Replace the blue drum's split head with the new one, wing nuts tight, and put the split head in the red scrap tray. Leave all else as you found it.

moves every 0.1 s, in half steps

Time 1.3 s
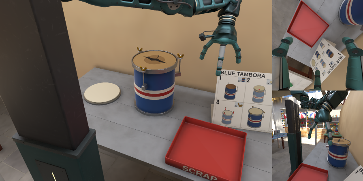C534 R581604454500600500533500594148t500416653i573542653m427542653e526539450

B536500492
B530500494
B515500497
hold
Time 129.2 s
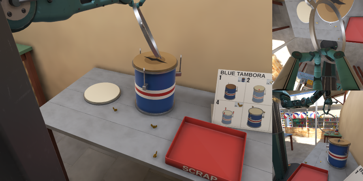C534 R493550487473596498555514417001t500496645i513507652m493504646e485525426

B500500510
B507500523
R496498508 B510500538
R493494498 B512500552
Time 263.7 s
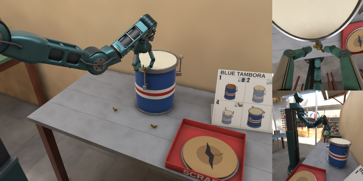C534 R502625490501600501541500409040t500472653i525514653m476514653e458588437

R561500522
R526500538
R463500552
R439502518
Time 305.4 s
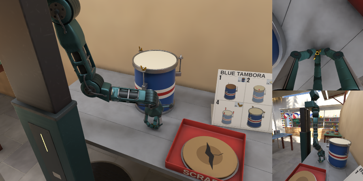C534 R516703470500600500465500406009t500486652i511507652m491505651e446629459

R501470499i491492495m506495497
R507446501501500501500t500509496i493493495m504496498
R517430506504500504500t500508496i495494496m503497498
R544424513511500509500i494493496m503497498
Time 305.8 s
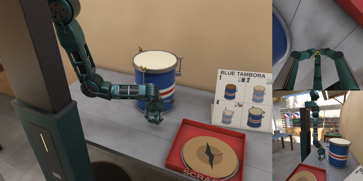C534 R517693471499600501465501407010t500486653i512507652m490506652e446629459

R568422520514500511500t500509496i494493496m504496498
R578420521514500511500i494493496m503497498
R575416524510498510500t500508496i495493496m503497498
R568414526506498506500i495493496m503497498
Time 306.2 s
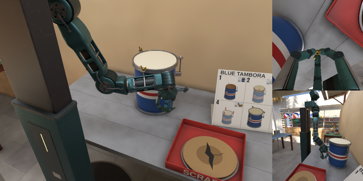C534 R532676475491599510465507407010t500486653i512507652m490506652e465623458

R564410530504496504500i495493496m503497498
R558408533501494501500t500509496i495493496m502497498
R555406535500494500500i495493496m502497498
R549408541497494500500i495493496m502497498
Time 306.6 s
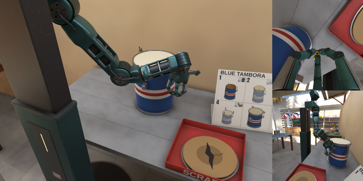C534 R545656482489599511468507406010t500486652i512507652m490506652e481614460

R545408548496492499500t500508496i495493497m502497499
R539410554496490496500i495493497m502497499
R535412561496488496500i495493497m502497499
R530416569496486493500t500509496i495493497m502497499
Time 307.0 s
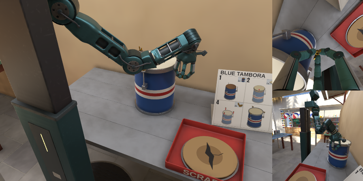C534 R554637494490599507475505403010t500486652i512507652m490506652e493603466

R524418575496484493500i495493497m502496499
R517428582494478492500i495493496m502496498
R510436589494474492500i495493496m502496498
R501452589497472492500i495493496m502496498
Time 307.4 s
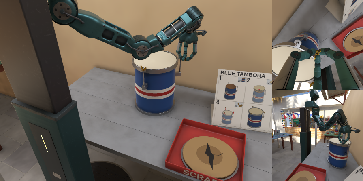C534 R558621511495600502491502400010t500486652i512507652m490506652e501592478

R497466582497474492500i495493497m501496499
R496480564497478494500i495493497m501496499
R496490544500482497500i495493497m501496499
R496496521501490499500i495493496m501496499
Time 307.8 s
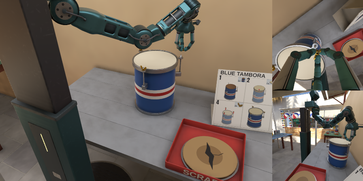C534 R557616525499600500508500400010t500486652i512507652m490506652e502585487

Ri495493496m501496499
R500500500i495493496m501496499
Ri495493497m502496499
R500500500i495493497m502496499
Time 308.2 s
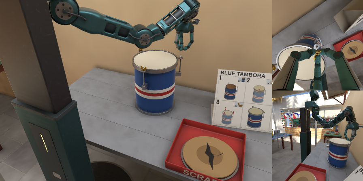C534 R557616526500600500509500400010t500486652i512507652m489506652e502585487

Ri495493496m502495498
Ri494492496m502495498
Ri494492496m502495498
Ri494493496m501496498
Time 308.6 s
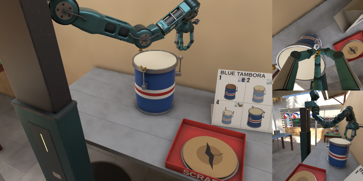C534 R557616526500600500509500400010t500486652i512507652m490506652e502585487

Ri494493496m501496498
Ri494493496m501495498
R499504501i494493496m501495499
R494522500499500499500i494493496m501495499
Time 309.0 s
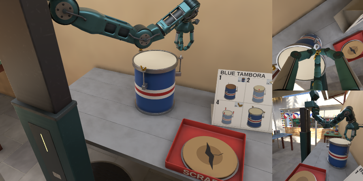C534 R557616526500600500509500400010t500486652i512507652m490506652e502585487

R492538500i494493496m501495499
R493530501i494493496m502495498
Rt501510495i494492496m502495498
Rt501510495i494492496m502495498
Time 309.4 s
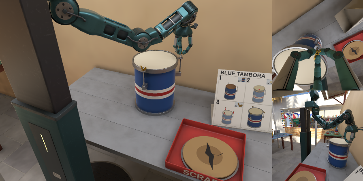C534 R556622526500600500509500400010t500486652i512507652m490506652e500588487

Ri494492496m502495499
R499500499t501509496i494492496m502495499
R499502499t501509496i494492496m502495499
R500504500t501509496i494492496m502495498
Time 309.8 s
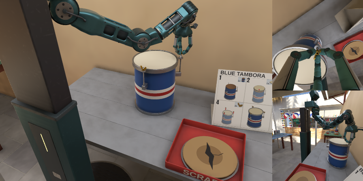C534 R555622526500600500509500400010t500486652i512507652m490506652e500589487

R500504500i494492496m502495498
R500504500t501510495i494492496m502495498
Rt501510495i494492496m501495498
R500502500i494492496m501495498
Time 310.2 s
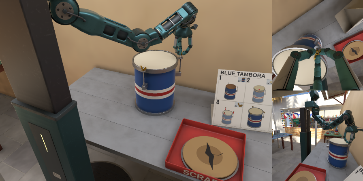C534 R556623526500600500509500400010t500486652i512507652m490506652e500589487

R500502500t501509496i494492496m501495498
R500504500t501509496i494492496m501495498
Rt501509496i494492496m501495498
R499504499t501509496i494492496m501495499
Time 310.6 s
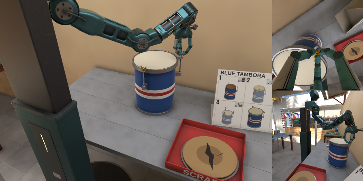C534 R556623526500600500509500400010t500486652i512507652m490506652e499589487

R500504500i494492496m501495499
R500504500i494492496m501495499
R500504500i494492496m502495498
R499506499t501510495i494492496m502494498
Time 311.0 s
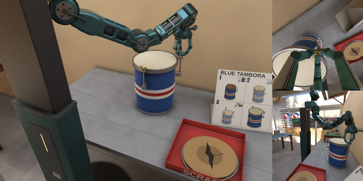C534 R556624526500600500509500400010t500486653i511507652m490506652e499589487

R500506500t501510495i494492496m502494498
R500506500t501510495i494492496m502494498
Rt501510495i494492495m502494498
Rt501510495i493492495m502494498
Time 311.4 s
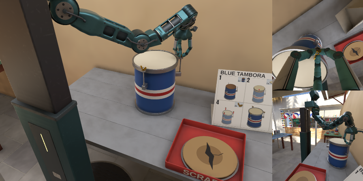C534 R556625526500600500509500400010t500486652i512507652m490506652e499590486

Rt501510495i493492495m502494498
Rt501510495i494492496m502494498
Rt501510495i494492496m502494498
R500502500t501510495i494492496m502494498
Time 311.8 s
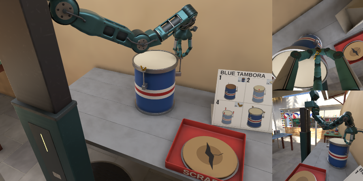C534 R556625526500600500509500400010t500486652i512507652m490506652e499590486

Rt501510495i493492495m502494498
Rt501510495i493492495m502494498
Rt501508497i495494497m501496499
Rt500503499i498498499m500499500
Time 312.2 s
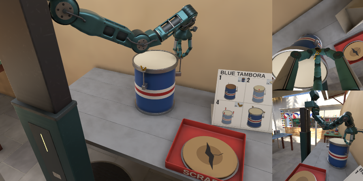C534 R555626526500600500509500400010t500485653i512507652m490506652e499590486

Rt500499500i501500500m499500500
Ri501501500m499501500
Rt500498500i502501500m498501500
R500500500i502501500m498501500
Rt500495499i505503500m494504500
Rt500489499i510506500m489506500
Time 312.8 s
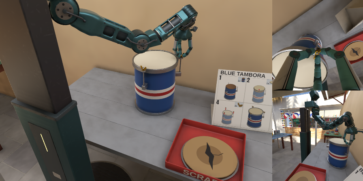C534 R556626526500600500509500400017t500482653i515508652m487508652e499590486

Rm490506500
Rt500494500
hold
hold
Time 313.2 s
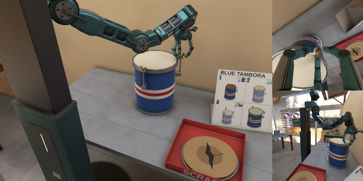C534 R556626526500600500509500400038t500472652i523514652m477513652e499590486

R500500500500498500500
R501496501500486500500
R507492501500476500500
R525494494500482500500m499500500
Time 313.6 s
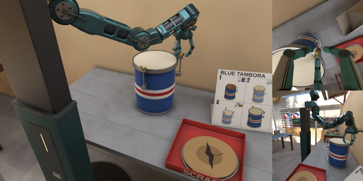C534 R557625526500600500520500402038t500472652i524514652m477513652e500587487

R538498493
R504500521500498500500
R459500547
R443500506500500500500
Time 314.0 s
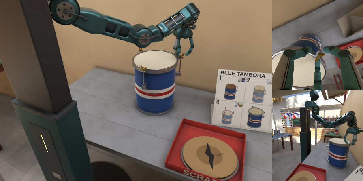C534 R555625531500600500522500402039t500472652i524514652m475514652e501585489

R462500448
R511500449
R558500485
R552498521
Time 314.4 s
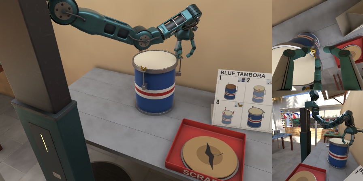C534 R557625523500600500521500402040t500471653i524514652m476514652e502586485

R497500554
R453502544
R446500480
R477500441
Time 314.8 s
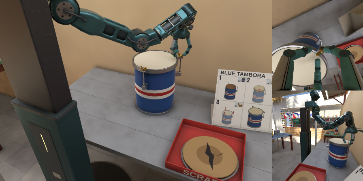C534 R552625526501600500521499402040t500472652i525514653m476514652e499589488

R531500460
R566500499
R534500537
R474502562
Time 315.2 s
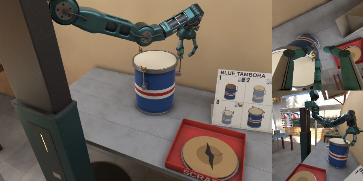C534 R559625528499600500521500402040t500472652i524514652m476514652e503582487

R445502521
R451498453
R499498442
R550500476
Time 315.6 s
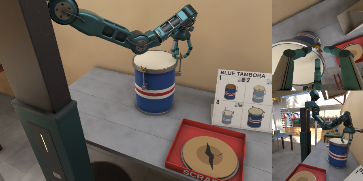C534 R554625523500600500521500402040t500472652i524514652m476514652e499591485

R561500516
R511502551
R459502552
R443500491
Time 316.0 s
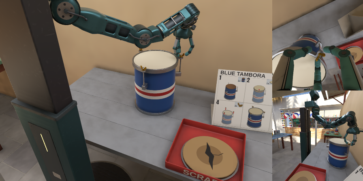C534 R557625530500600499521500402040t500472652i524514652m475514652e501585489

R466498443
R521500453
R565500492
R544500530
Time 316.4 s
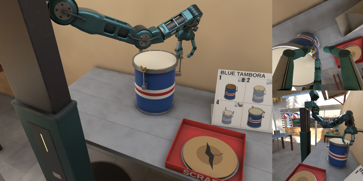C534 R560625524500600500521500402040t500471653i524514652m476514652e502585486

R484502561
R448502532
R448498465
R489498441
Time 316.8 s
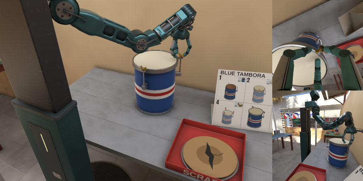C534 R553625527501600500522500402040t500472652i525514653m476514652e498590487

R541500468
R566500507
R523502545
R465502561
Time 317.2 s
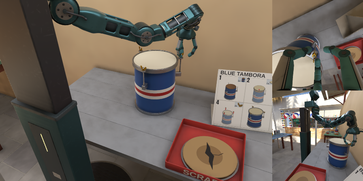C534 R559625528500600500521500402040t500472652i524514652m476514652e503582487

R443502508
R458498446
R509498446
R557500483
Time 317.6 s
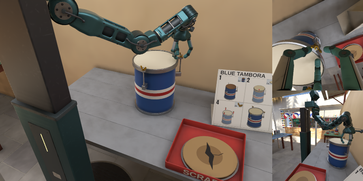C534 R555625523500600500521500402040t500472652i524514652m476514652e499591485

R558500521
R503502554
R453502549
R445500484
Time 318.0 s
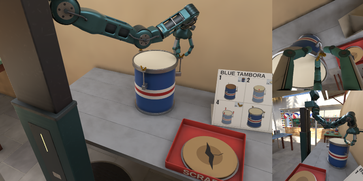C534 R554626530500600500521500402040t500472652i524514652m475514652e501586489

R472498441
R524500456
R565500494
R542500531
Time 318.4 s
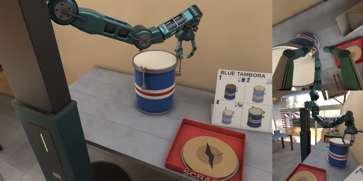C534 R558625523500600500521500402040t500471653i524514652m476514652e502585486

R484500561
R448502532
R446498463
R487498439
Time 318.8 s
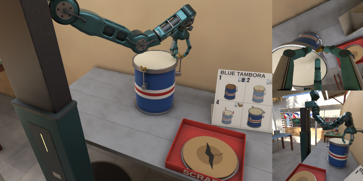C534 R552626525501600500521499402040t500472652i525515653m476514652e498591487

R541500468
R568500506
R525502542
R470502564
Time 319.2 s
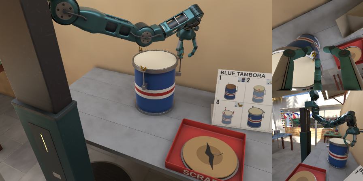C534 R560626526500600500521500402040t500472652i524514652m476514652e503582487

R462502530
R484498479
R501498465
hold
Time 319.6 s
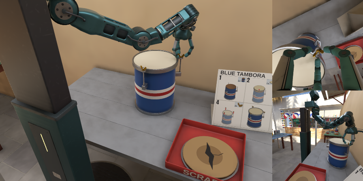C534 R556626526500600500521500402040t500472652i524514652m476514652e500587487

hold
R500500503
hold
hold
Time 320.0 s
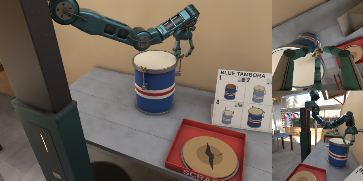C534 R556626527500600500521500402039t500472652i524514652m476514652e500587487

hold
R500500497
hold
R499500501
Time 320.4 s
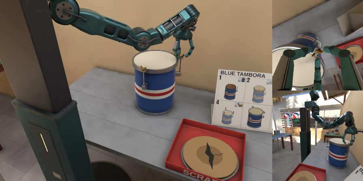C534 R556626526500600500521500402039t500472652i524514652m476514652e500588487

hold
hold
R500490500
R500478500
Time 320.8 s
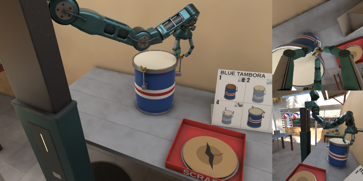C534 R556624526500600500521500402039t500472652i524514652m476514652e500587487

R500462500
R500456500
R500462500
R500476500
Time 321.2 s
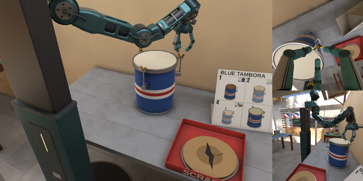C534 R556616526500600500521500402039t500472652i524514652m476514652e502584487

R500488500
hold
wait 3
R500502500
hold
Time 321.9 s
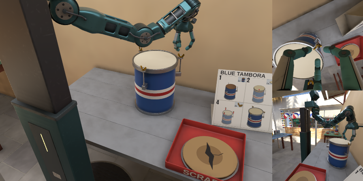C534 R556615526500600500521500402039t500472652i524514652m476514652e502583488

R501502501
hold
hold
hold
R499496499
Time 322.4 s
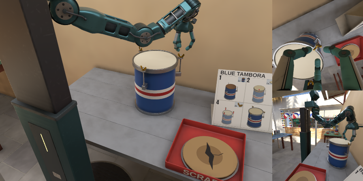C534 R556616527500600500521500402039t500472652i524514652m476514652e502583488

R499482499e500484500
R500466500e500464500
R500452500e500452500
R500450500e501452501
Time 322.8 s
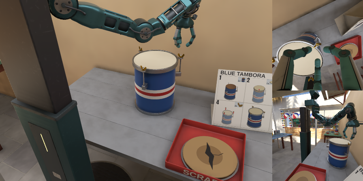C534 R556609526500600500521500402039t500472652i524514652m476514652e503577488

R500452500e501456501
R500462500e500462500
R500476500e497470500
hold
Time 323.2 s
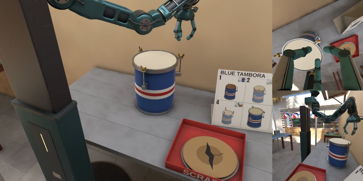C534 R556601526500600500521500402039t500472652i524514652m476514652e503568488

hold
hold
hold
hold
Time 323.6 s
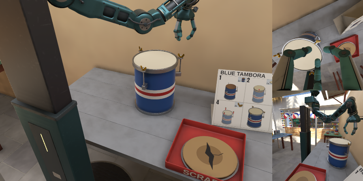C534 R556601526500600500521500402039t500472652i524514652m476514652e502568488

R500516500500496500500t500505500i496498500m504498500
R501534501500490500500
R500556500500484500500t500505500i496498500m504498500
R499568501500480500500t500505500i496498500m504498500
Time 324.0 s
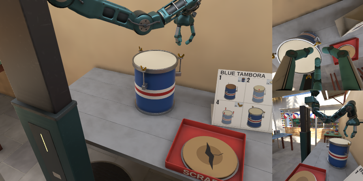C534 R556610526500600500529500404030t500477652i520512652m479512652e502569487

R499558501500484500500i496498500m504498500
R499536501501490499500t500502499i497498499m503498499
R497516500t500505498i493496497m507496497
R499504499500498500500t500501500i499500500m501500500
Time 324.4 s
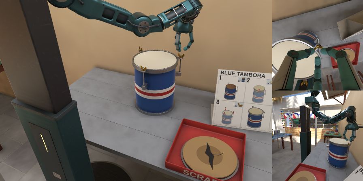C534 R556617527500600500536500407021t500481651i516509651m484509651e501571487

R500498500t500503500i496498499m503498499
Rt500505498i494497497m506497497
Rt500498501i502501501m499501501
hold
